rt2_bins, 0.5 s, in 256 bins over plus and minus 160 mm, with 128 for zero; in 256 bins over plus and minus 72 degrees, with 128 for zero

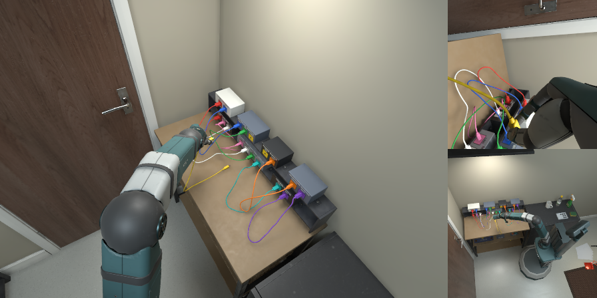R 558 -444 270, 1 -67 -74, 100 4 -3, 1, tips 16 35 124, 17 57 125, 7 45 63. Base. Camera -18 -142 977, 54 -35 -76, -52 -86 3

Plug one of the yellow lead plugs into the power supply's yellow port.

0 141 78 78 132 128 120 255 128 130 127 128 127 128 128 128 128 128 128 128
